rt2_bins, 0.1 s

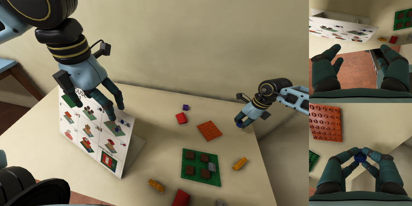R 552 -310 89, 0 0 -100, 69 -72 0, 6, tips 19 -11 130, 19 11 131, -19 11 131, -19 -11 131. L 302 210 359, 0 0 -100, -17 -99 0, 89, tips 19 53 131, 19 -52 131, -19 -52 131, -19 52 131. Base. Head 14 49. Camera 129 19 607, 64 16 -75, 24 -97 0

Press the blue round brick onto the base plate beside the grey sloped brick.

0 128 128 134 128 128 128 255 128 128 128 128 128 128 128 128 128 128 128 128 128 128 134 128 128 128 52 128 128 128 128 128 128 128 128 128 128 128 128 128 128 128 128 128
